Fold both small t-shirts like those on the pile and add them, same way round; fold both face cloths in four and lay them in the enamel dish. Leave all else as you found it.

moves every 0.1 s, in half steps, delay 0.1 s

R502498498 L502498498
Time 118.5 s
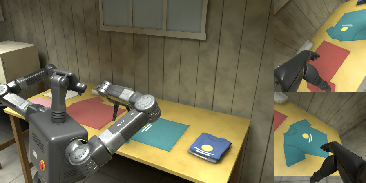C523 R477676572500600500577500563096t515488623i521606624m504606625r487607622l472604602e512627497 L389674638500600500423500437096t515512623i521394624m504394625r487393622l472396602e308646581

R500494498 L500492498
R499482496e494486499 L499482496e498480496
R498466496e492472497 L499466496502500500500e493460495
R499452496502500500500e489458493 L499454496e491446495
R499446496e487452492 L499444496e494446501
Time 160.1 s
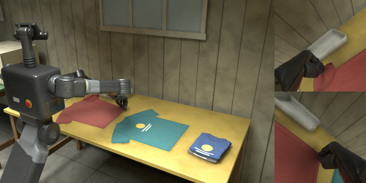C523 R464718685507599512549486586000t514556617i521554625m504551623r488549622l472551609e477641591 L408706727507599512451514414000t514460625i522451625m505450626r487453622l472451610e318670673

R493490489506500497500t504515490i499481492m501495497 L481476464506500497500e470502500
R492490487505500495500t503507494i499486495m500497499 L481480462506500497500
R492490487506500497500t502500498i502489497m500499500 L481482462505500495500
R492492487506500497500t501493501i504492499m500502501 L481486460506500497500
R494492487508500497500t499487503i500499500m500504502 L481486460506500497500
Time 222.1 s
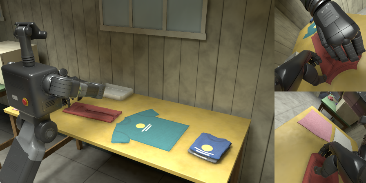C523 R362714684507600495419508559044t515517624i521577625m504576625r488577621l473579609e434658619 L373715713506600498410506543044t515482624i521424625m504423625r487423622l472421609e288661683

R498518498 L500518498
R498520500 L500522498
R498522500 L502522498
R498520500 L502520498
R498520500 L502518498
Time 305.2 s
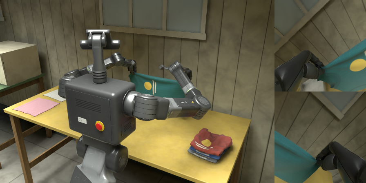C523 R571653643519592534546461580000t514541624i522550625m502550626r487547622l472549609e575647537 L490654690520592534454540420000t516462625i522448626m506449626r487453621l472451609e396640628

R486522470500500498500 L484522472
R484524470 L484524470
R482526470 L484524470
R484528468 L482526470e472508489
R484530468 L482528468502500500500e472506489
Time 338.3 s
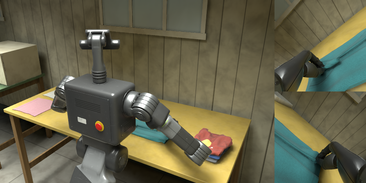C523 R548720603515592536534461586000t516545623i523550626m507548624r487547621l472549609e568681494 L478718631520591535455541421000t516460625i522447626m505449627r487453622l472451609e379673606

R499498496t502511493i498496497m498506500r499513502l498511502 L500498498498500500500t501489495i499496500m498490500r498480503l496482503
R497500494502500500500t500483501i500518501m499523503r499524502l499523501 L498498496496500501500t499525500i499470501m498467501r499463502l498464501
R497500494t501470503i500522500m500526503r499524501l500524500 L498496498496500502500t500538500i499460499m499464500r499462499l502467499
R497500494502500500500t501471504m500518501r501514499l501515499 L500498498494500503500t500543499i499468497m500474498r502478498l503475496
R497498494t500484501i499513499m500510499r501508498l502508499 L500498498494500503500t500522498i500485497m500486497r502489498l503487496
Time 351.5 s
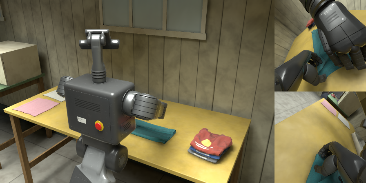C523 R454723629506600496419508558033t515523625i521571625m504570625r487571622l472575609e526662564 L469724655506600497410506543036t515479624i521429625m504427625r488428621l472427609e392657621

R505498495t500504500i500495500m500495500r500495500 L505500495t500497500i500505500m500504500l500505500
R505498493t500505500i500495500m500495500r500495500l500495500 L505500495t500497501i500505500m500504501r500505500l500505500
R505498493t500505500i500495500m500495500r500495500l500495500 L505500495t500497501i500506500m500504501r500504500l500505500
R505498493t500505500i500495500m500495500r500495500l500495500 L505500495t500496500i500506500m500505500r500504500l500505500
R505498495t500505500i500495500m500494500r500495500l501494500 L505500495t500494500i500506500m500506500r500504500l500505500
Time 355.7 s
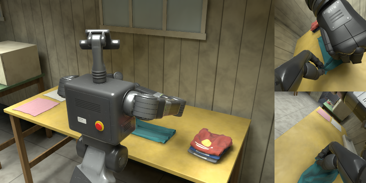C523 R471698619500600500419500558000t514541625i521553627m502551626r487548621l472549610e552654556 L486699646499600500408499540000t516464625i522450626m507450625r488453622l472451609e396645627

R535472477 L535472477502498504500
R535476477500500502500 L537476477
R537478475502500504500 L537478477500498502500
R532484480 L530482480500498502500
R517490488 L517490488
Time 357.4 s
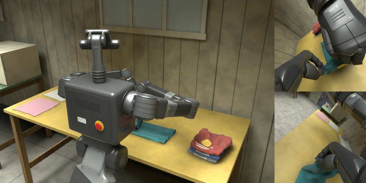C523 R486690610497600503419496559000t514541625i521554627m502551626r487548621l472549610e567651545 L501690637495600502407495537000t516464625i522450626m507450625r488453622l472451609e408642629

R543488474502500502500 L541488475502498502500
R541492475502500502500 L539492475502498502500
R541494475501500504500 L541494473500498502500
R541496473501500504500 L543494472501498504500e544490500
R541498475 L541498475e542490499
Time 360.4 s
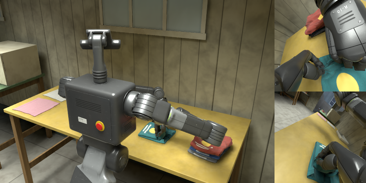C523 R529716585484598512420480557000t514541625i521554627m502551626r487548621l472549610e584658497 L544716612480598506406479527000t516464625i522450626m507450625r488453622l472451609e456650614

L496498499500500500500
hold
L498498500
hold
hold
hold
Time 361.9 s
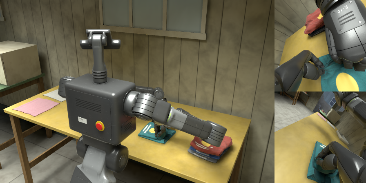C523 R529716585484598512420480557000t514541625i522554627m502551626r487548621l472549610e583658498 L544716613480598506406479527000t516464625i522450626m507450625r488453622l472451609e455650614

Rt502490499i499511499m501514499r499519501l499523501 L500498498t500506499i499484501m499483501r499479501l499479501
Rt501477501i499519499m501519500r499525501l501524500 Lt500518500i499477500m499481501r500477500l500478500
Rt501474500i499520498m502520499r501517499 Lt500521500i500478499m500483500r501486499
Rt500483500i500513499m502513500r501509499l502507498 Li500487499m499489500r501491499l501492499
Rt500495500i500504500m501505500r501503499 Lt500505500i500496500l501495499
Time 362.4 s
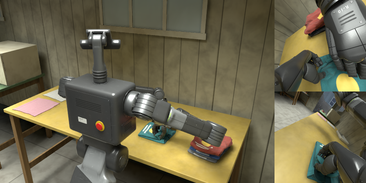C523 R529716585484598512420480557038t515520624i521574625m503572625r487573622l472575610e583658498 L544717612480598506406479527037t515479624i521427625m504429625r488429622l471427610e455650614

Rt500501500 Lt500500501m500498500
Ri500499500m500499500l500501500 Lt500499500i500501500
Ri500499500 Li500501500
R500496498 Lt500499500
L498496500
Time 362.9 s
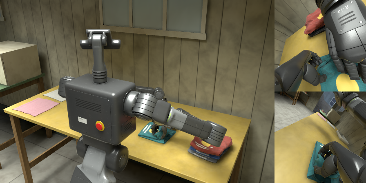C523 R529716585484598512420480557041t515519624i521575625m504575625r487575622l473577609e583658497 L544717612480598506406479527041t515481624i521425626m504426625r488425622l472423609e455650614

hold
R498496500 L498494498
R498494500
L498494500
R498492498500502500500 L498492500
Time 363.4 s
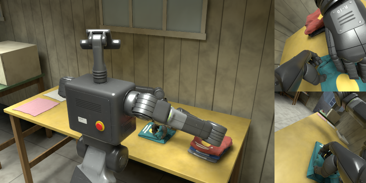C523 R529716585484598512420480557041t515519624i521574626m504575625r487575622l473577609e584658497 L544716612480598506406479527040t515481625i521425626m504426625r488425622l472423609e455650614

R498488498500504500500 L498488500
R496484499500504500500 L496484501500500498500
R496480499500506500500 L494480501499502496500
R496476499500508500500 L494476501497502494500
R496474499500510500500 L496474501497502494500
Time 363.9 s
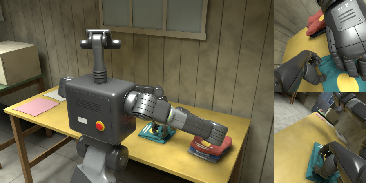C523 R529712585484598513423480561041t515519624i521574626m504575625r487575622l473577609e584656496 L544712613482598505406481528040t515481625i521425626m504426625r488425622l472423609e454649616

R496476499500510500500 L496474502497500494500
R496478499500512500500 L494478503499500494500
R496482499500512500500 L492482503499502496500
R494486501500512500500 L492484503499502496500
R492488501500510500500 L493486505498502496500
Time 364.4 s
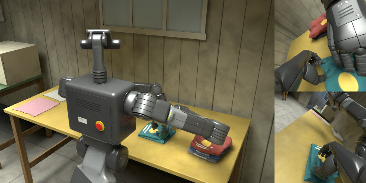C523 R528707585485598514430479568041t515519624i521574626m504575625r487575622l473577609e585654494 L543707613486599504405486529040t515481625i521425626m504426625r488425622l472423609e450648618

R494490501500512500500 L491488505497500494500
R492490501500514498500 L489490505e485494510
R490490501500514498500 L485492508499502496500
R488490502500514500500 L483490510499502496500
R488492502502516500500 L481490510499502494500
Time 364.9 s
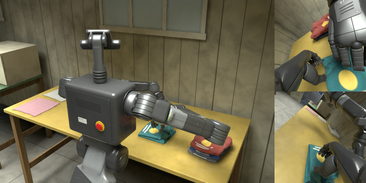C523 R527705586487598516438480576041t515519624i521574626m504575625r487575622l473577609e586654493 L541705615490599503405490530040t515481625i521425626m504426625r488425622l472423609e446647621

R486492504502518500500 L481490512
R484492504500518500500e498506502 L479492513498500496500
R484492504500518500500 L477492513498500496500
R485492506500518500500 L475492513497502494500
R483492506500520500500 L476490515
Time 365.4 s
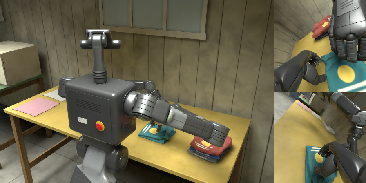C523 R524704587490598518451479585041t515519624i521574626m504575625r487575622l473577609e584657494 L536704619494600502405494531040t515481625i521425626m504426625r488425622l472423609e440648623

R481490507502520500500 L474492515499502496500
R481492507502520500500 L474494515499502496500
R481492507500520500500 L472494516497502494500
R483494508500520500500 L472494516
R481494508502520500500 L472494518498500496500
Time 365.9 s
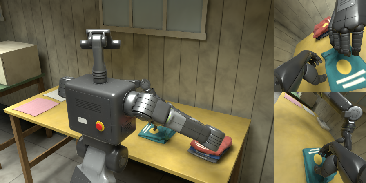C523 R520702589493598520468479592041t515519624i521574626m504575625r487575622l473577609e581664496 L530702623498600500405498532040t515481625i521425626m504426625r488425622l472423609e432649625

R485496506502518498500 L477494513499500496500
R490496503
hold
R500498498500500500500 L498498498
hold
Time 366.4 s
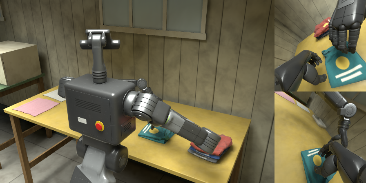C523 R518701590495598521475478594041t515519624i521574626m504575625r487575622l473577609e578668498 L527702625500600500405500532040t515481625i521425626m504426625r488425622l472423609e429649626

R498498498 L496498501
R490498501500508500500 L489496505500500498500
R485496506500516500500 L479496511498502496500
R479496509500520500500 L474496513
R479496509500520500500 L472496516499502496500e472496506
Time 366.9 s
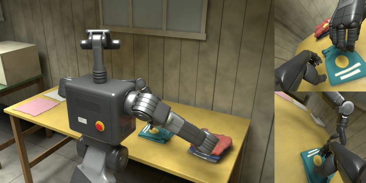C523 R516701591496598522484478596041t515519624i521574626m504575625r487575622l473577609e575672501 L524701627501600499406502533040t515481625i521425626m504426625r488425622l472423609e425650626

R481498508500518500500 L474496515499502496500
R483496508502518498500 L474496513499500496500
R483496508502520498500 L475498511498500496500
R481498507500520500500 L475498513498502496500
R481500508500518500500 L475498513499502496500
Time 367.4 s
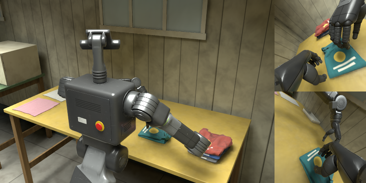C523 R512701594500598522501478598041t515519624i521574626m504575625r487575622l473577609e568679507 L518701630505600498406505534040t515481625i521425626m504426625r488425622l472423609e419650627

R483498508500518500500 L475498511499500496500
R483498508502518500500 L477498509498500496500
R481500508502518498500e470518530 L477498511498502496500
R481500510500518498500 L477498511499502496500
R483498512500518500500 L477500511499502496500
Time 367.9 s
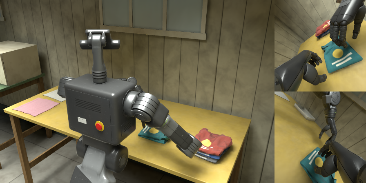C523 R508701596504597522516477596041t515519624i521574626m504575625r487575622l473577609e560685514 L512701634508600497407509535040t515481625i521425626m504426625r488425622l472423609e413651627

R483500512500518500500 L477500509
R483500510500518500500 L477500509498500496500
R483500512500518500500 L477500509
R483500512502518498500 L475500509499502496500
R484502514502518498500 L477500509499502496500
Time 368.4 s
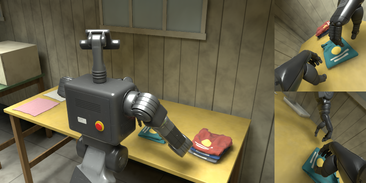C523 R504702600508597521532477592041t515519624i521574626m504575625r487575622l473577609e550689521 L507702637512599496407512536040t515481625i521425626m504426625r488425622l472423609e407652626

R484502514500518500500 L475502509
R484502514500518500500 L477502509498500496500
R484502514500518500500 L477502509498502496500
R482502514502518500500 L477502509
R482502516502518500500 L477502509499502496500e480496499
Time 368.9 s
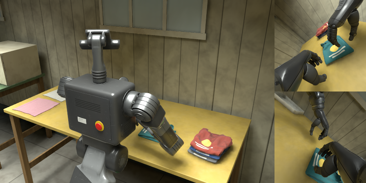C523 R499703604511597520546477586041t515519624i521574626m504575625r487575622l473577609e540691527 L501703640514599494408516536040t515481625i521425626m504426625r488425622l472423609e402654625

R484502516500518500500 L475502509e479498497
R484502516500518500500 L477502509499500496500e481502496
R484502516502518500500 L477502507498500496500
R482504518502518500500 L477506507
R482504518500518500500e468492530 L477504507500502498500
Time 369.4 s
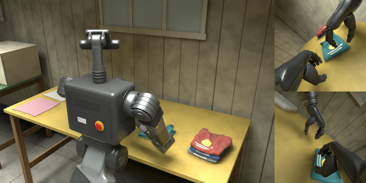C523 R495704609514597519559476577041t515519624i521574626m504575625r487575622l473577609e530692533 L494704642518598493409519537040t515481625i521425626m504426625r488425622l472423609e397654624

R482504518500518500500e472486534 L477502507499502496500
R484504518500516498500e474484534 L475504509
R484504518500516500500e472484532 L475506507498502496500
R482506518500518500500e470484532 L475506507
R482506520502518500500e468484530 L475506509
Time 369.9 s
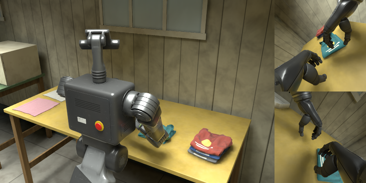C523 R490706615518597516570476567041t515519624i521574626m504575625r487575622l473577609e523688542 L488706645520597491410522538040t515481625i521425626m504426625r488425622l472423609e392655622

R482506520502518500500e467482528 L477506507500500498500
R484504520502518500500e467482528 L477506507499502496500
R489502511e478488519 L484502504
R496500502500504500500
R500498498
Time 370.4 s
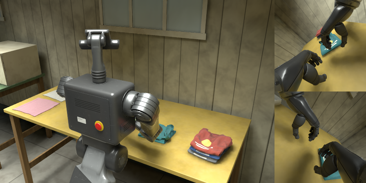C523 R487707619520597514577476558041t515519624i521574626m504575625r487575622l473577609e517685547 L483707647522597491411524538040t515481625i521425626m504426625r488425622l472423609e390656621

hold
L501498496
hold
hold
R503498496 L501498496
L503498496
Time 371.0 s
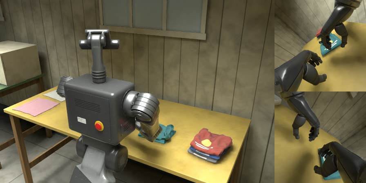C523 R487707619520597514577476558041t515519624i521574626m504575625r487575622l473577609e517685547 L483707647522597491411524538040t515481625i521425626m504426625r488425622l472423609e390656621

hold
hold
hold
B500501498
B498505489
L500498498 B496512477
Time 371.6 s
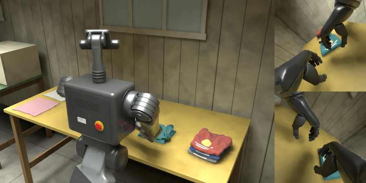C523 R488708618520597514578476558041t515519624i521574626m504575625r487575622l473577609e517685546 L484707646522597491411524539040t515481625i521425626m504426625r488425622l472423609e390656622

B494519464
B492524453
B490529443
B490533436
B489536430
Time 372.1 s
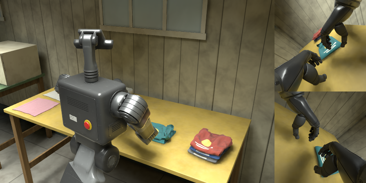C523 R491707615522597511586476544041t515519624i521574626m504575625r487575622l473577609e507685539 L492707644520597487419524553040t515481625i521425626m504426625r488425622l472423609e397656637

B489538427
B489539425
B489539425
B489536429
B490533436
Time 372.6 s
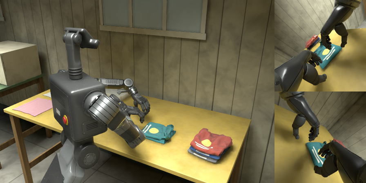C523 R496707610524597504595476518041t515519624i521574626m504575625r487575622l473577609e490685531 L505707636516597482437524574040t515481625i521425626m504426625r488425622l472423609e412656656

B491529442
B492524452
B494519462
B496513475
B498506489
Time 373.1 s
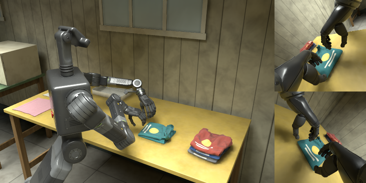C523 R499707605524597500597476500041t515519624i521574626m504575625r487575622l473577609e480685529 L513707629512597479452524584040t515481625i521425626m504426625r488425622l472423609e423656666

hold
hold
hold
hold
R498504500 L498504500
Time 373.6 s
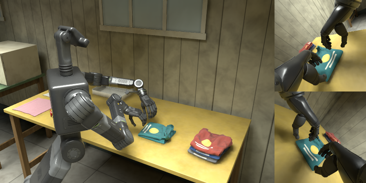C523 R499708604524597500597476499041t515519624i521574626m504575625r487575622l473577609e479685529 L513707629512597479453524585040t515481625i521425626m504426625r488425622l472423609e423656666

R500510498e508496499 L500508498
R501516496e512494498 L501514496
R501516496e512494498 L501516496
R499520496e508496497 L500520498
R500522498e508496497 L500522498
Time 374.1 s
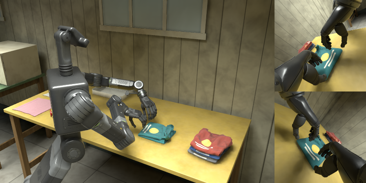C523 R499711604525597499597475499041t515519624i521574626m504575625r487575622l473577609e481684529 L514711629512597479453524585040t515481625i521425626m504426625r488425622l472423609e424658665

R502524498e508496497 L502524498500498500500
R502524498500498500500e508496497 L502524498
R502522498e508496497 L502524500
R502522498e506496499 L502522498
R500522498e506496501 L500520498
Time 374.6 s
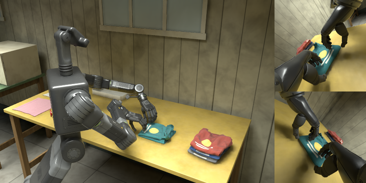C523 R500718604525597500597475500041t515519624i521574626m504575625r487575622l473577609e483683528 L514718629512597479452524584040t515481625i521425626m504426625r488425622l472423609e425660663

R500518498e506496501 L500518498
R500514498e504498499 L500516498
R502512498 L500512498
L500506498
Rt500502500i500497500m500497500r500497500l500497500 Lt500497500i500504500m500502500r500503500l500504500
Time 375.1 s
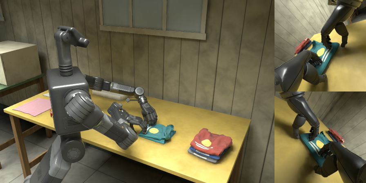C523 R500722604524597500597476500041t515519624i521574626m504575625r487575622l473577609e484683528 L514722629512597479452524584040t515481625i521425626m504426625r488425622l472423609e426662662

R500498498t500505500i500495500m500495500r500495500l500495500 L501498496t500495500i500506500m500504500r500505500l500506500
R502498498i500495500m500495500r500495500l500495500 L501498494t500495500i500506500m500504500l500506500
R504498498t500504500i500494500m500495500r500495500l500495500 L501498494t500495500i500506500m500504500r500505500l500506500
R506498497t500503500i500494500m500495500r500495500l500495500 L501498494t499495500i500506500m500504500r500505500l500505500
Rt500503500i500494500m500495500r500495500l500495500 L501498494t499495500i500506500m500504501r500505500l500505500
